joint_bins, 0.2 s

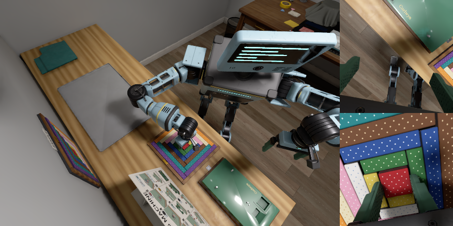R joints 114 47 -83 122 86 -94 16, 435 -190 32, -1 0 -100, 85 -53 -1, 44. L joints 156 37 -92 95 -61 105 -118, 478 182 295, 0 0 -100, 0 -100 0, 110. Torso joints 322. Base. Camera 825 -191 948, -52 -12 -85, -26 96 3

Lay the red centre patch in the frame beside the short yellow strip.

128 128 128 128 128 128 128 129 128 128 128 128 128 128 128 255 128 128 128 128
